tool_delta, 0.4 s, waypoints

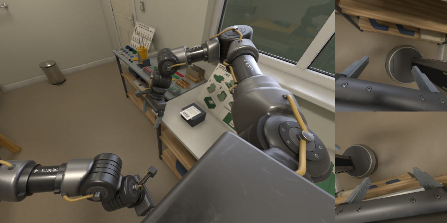R -86 507 459, -29 94 -19, -55 0 83, 110. L -67 608 145, 28 94 19, 55 0 -83, 110. Base. Camera 1468, 0 71 70, 100 0 0

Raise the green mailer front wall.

R500502501500500500500 L499498500500500500500 B503500476
